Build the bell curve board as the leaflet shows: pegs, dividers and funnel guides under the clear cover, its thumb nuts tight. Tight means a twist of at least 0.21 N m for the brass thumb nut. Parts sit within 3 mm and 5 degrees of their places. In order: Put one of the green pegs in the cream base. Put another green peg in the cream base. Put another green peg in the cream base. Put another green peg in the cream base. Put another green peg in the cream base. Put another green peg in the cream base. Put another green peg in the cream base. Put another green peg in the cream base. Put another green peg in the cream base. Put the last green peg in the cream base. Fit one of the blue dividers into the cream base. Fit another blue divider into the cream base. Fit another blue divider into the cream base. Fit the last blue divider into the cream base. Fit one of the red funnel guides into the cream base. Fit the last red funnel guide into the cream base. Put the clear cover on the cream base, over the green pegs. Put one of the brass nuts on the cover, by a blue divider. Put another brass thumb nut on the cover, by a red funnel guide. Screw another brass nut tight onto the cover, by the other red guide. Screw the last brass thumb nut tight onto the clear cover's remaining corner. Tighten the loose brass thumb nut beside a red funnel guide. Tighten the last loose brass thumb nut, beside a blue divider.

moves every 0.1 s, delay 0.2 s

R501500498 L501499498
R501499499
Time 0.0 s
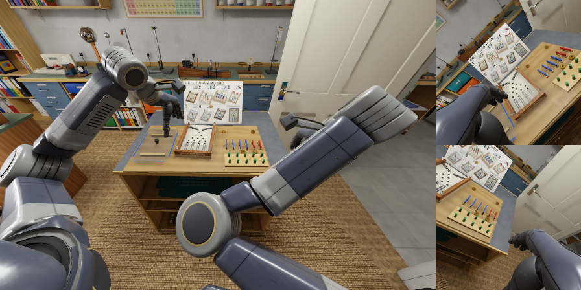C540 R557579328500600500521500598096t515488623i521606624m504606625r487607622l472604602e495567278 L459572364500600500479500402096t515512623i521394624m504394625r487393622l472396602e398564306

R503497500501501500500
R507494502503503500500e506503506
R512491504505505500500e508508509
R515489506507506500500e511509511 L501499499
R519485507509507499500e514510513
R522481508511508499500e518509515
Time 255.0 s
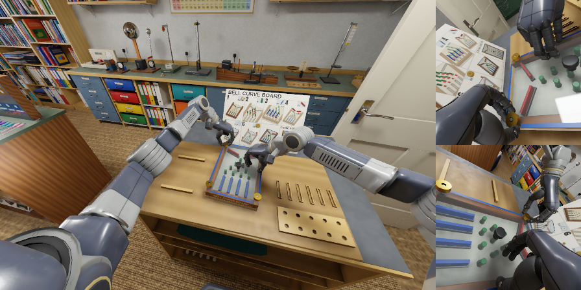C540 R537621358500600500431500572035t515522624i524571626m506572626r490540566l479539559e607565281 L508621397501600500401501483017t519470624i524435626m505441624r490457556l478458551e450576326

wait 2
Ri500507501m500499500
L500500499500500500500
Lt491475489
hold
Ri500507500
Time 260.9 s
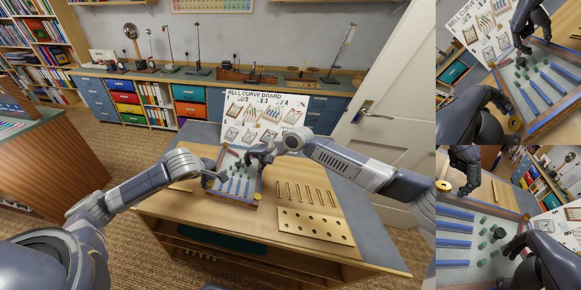C540 R537621358500600500431500573036t515522624i523572625m506572625r490540566l479539559e607565282 L488620341500600500465500406040t515482625i524427625m506427625r490460566l479461559e410604301

L515500513500498500500t503482497i499507499m500507498l501500497
L519500505501498501500t501505501i500498500m500497501r500500501l500500501
L517500495501498501500i501495501
L513500487500498500500l500500502
Ri500501500 L504500482500498500500
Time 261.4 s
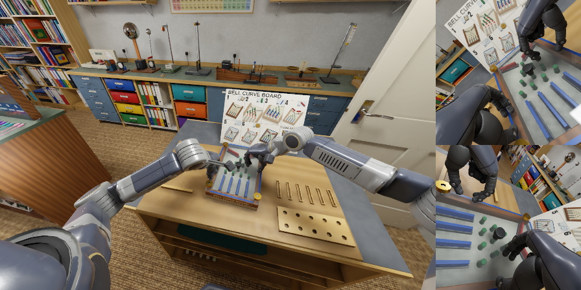C540 R536621358500600500431500573035t515521624i524571626m506572625r490540566l479539559e607565282 L495619347500600500469500405030t515474624i523429625m506429625r490460565l479461559e416601307

L496501480500498500500t501507501
L487501485t499510501
Rt499500500 L480501493499498500500t496511501e484502488
L479501504t494509501
L483501513500498501500t491504500
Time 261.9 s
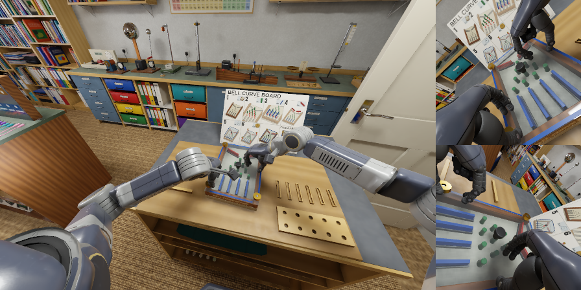C540 R536621358500600500431500573036t515522624i524573625m506573625r490540566l479539559e606565282 L492620339500600500472500404039t521481624i524427625m506427625r490460566l479461559e414603304

L492501519500498500500t492498500
L502500519500498500500t495494499
Rm500500501 L512500513500498500500t499494499
L518500505501498500500t502494500
L518500495501498500500t505494500
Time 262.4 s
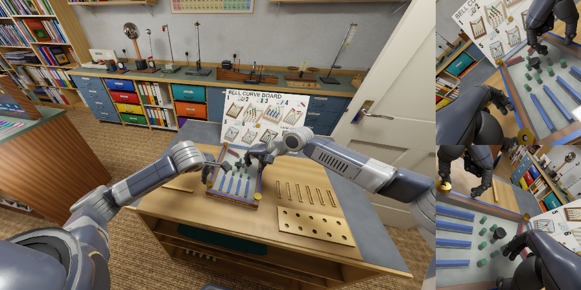C540 R537621358500600500431500573035t515521624i524571625m506572625r490540566l479539559e607565282 L490620347500600500476500403042t508484624i524427625m506427625r490460566l479461559e415602305

L515500486500498500500t508496501
L507501481t509501501e505501502
L498501479500498500500t508507502e497502497
Rt500501501i501502501 L487502484t504511502
L480502492500498500500t499513502
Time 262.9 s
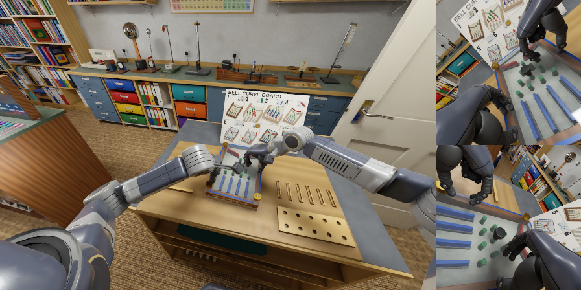C540 R536621358500600500431500573035t515522624i524572625m506572625r490540566l479539559e606565282 L495620341500600501479501402028t519470623i524427625m506427625r490460566l479461559e418602307

L479502503499498501500t495511501
Rt500499500 L482501512499498501500t493507500
L491501518500498500500t492500499
Rt500498500i500500501 L501500520501498500500t492493499
Ri500501500 L511500515501498500500t495488499
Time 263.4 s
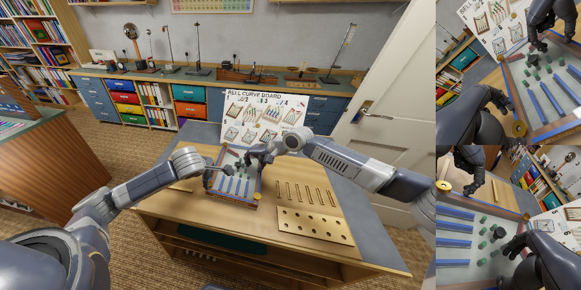C540 R537621358501600500431501573035t515523625i524572626m506572626r490540566l479539559e607565282 L488620344500600500482500402050t517492625i524427625m506427625r490460566l479461559e414603304

Ri500501500 L518500507500498500500t500485500
L519500496500498500500t505487500e515495512
Rt501499499m501501500 L516500487500498500500t509493500
L507501481500497500500t509499501
L498501479t508505501
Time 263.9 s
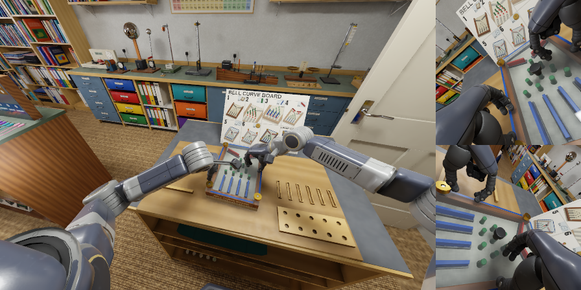C540 R537621358501600499431501573035t515522625i524571625m506571625r490540566l479539559e607565282 L495620346500600500486500401029t510471623i524427625m506427625r490460566l479461559e420601309

Rt500501500 L488502484500498500500t504509502
L481502491500498500500t500513502
L479502502500498501500t494513502
Rm500500501 L481501511500498501500t490511502
L488501519500498501500t488502500e493495500
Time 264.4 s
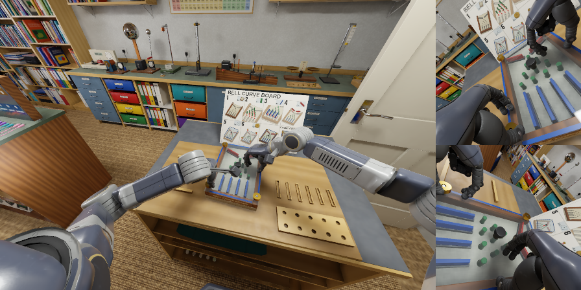C540 R536621358500600500431500573036t515522624i524573625m507572625r490540566l479539559e606565282 L490620340501600501489501401041t527483624i524427625m506427625r490460566l479461559e416604305

L499501521500498500500t490493500e501493506
Ri500499501m500500501 L510500516500497500500t494487499
L518500508t500485499
Rm500502501 L519500496501498500500t506487500
Rm500503501 L516500487500498500500t509493500
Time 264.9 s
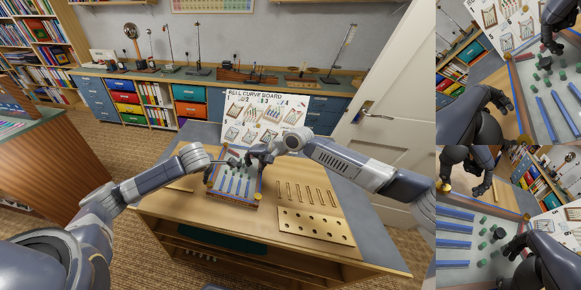C540 R537621358500600500431500573033t515522624i523571625m506570625r490540566l479539559e607565282 L491620348500600500493500400040t505482623i524427625m506427625r490460566l479461559e419601308

L507501481500498500500t509499501
Rm500503501 L498501479500498500500t507505501
Rm500503500 L488502483500498500500t504510502
L482501490500498500500t499514503e486502491
L484495494t494515502
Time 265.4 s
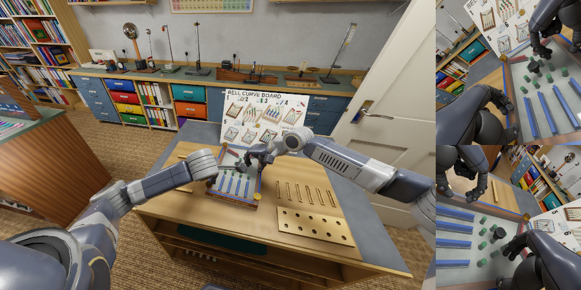C540 R536621358500600500431500573035t515522624i524572626m507572625r490540566l479539559e606565282 L493620340500600501496501400026t523468622i524427625m506427625r490460566l479461559e421603308

Rm499501501 L490490494t488517503
L495492492499500501500t485515501
L502499492t490505500
L504506494t498497499
Ri501501499m501501500 L502511497t500494500
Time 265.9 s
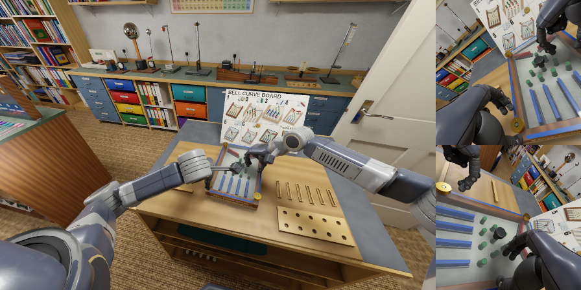C540 R537621358500600500431500573035t515522624i523571626m506572625r490540566l479539559e607565282 L490617337500600500498500400044t514486625i524427625m506427625r490460566l479461559e420602308

L500509499t502495500
Ri501500500 Lt501497500
L500500500
Rt499499501m500500501
hold
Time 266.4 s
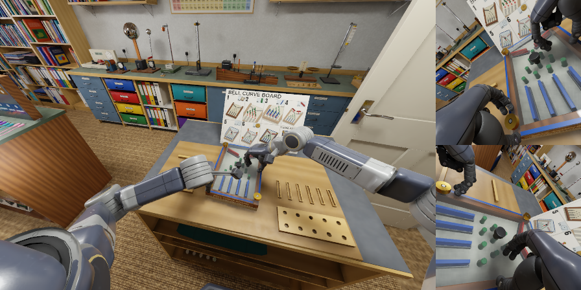C540 R537621358501600499431501573035t516522624i524572625m506573625r490540566l479539559e607565282 L490620337500600500497500400038t515480624i524427625m506427625r490460566l479461559e419604306

Ri500500501
Rm500500501
hold
Rt498499500m500500501 L501500501
hold
Rm500500501 L500500500
hold
L500500499t500495500i500505500m500505500
L501499498500502500500
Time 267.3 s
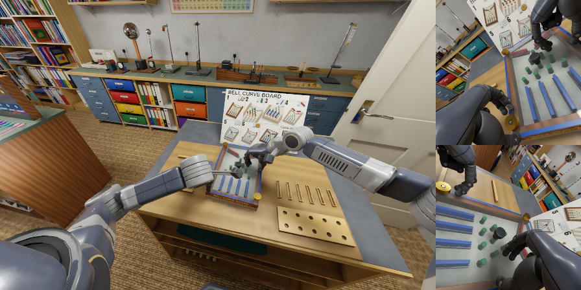C540 R537621358500600500431501573035t515522625i524572625m506572625r490540566l479539559e607565282 L490620337500600500497500400038t515480624i524427625m506427625r490460566l479461559e419604306

L501499498500503500500t500495500i500505500m500505500
L501499499500503500500t500496500i500505500m500505500
L500499499500504500500t500496500i500505500m500505500
Rt499499499 L500500500500504500500t500496500i500505500m500505500
L500500500500503500500t500499500i500501500m500501500
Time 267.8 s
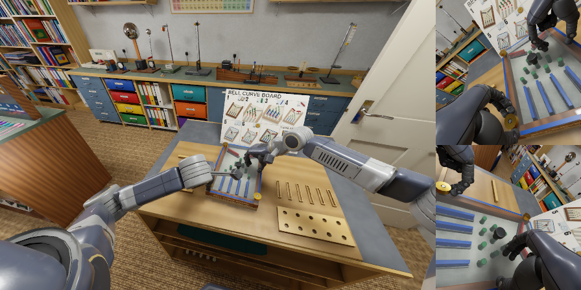C540 R537621358500600500431501573035t515522625i524572625m506572625r490540566l479539559e607565282 L490620336500600500492500400024t515473625i524435626m506434625r490460566l479461559e418604306

L501500499500503500500t501489497i499505498m500504498r500500499l500500499
L501500499500504500500t502478493i498510497m500509496r500500497l500500497
Rt501501501 L500500500500504500500t503471489i498515495m499513494l501500497
L500500500500508500500r500500497e491497496
Ri500501500 L501500500500517500500t503472489i498516495m499513495r500500497l501499498
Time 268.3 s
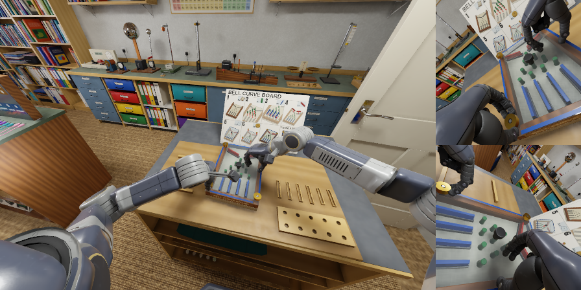C540 R537621358500600500431500573035t514521624i524571625m506572625r490540566l479539559e607565282 L490620336500600500486500401019t515471624i524436625m506437625r490460563l479461557e417604305

L501500500500524500500l501499498
L500499500500526500500t502472489r500500497l500500498
L501499500500526500500t500472489m501512495l500500498e481496488
L501500500500526500500t498473489r500499497l500500498
Rm501500501 L502500499500526499500
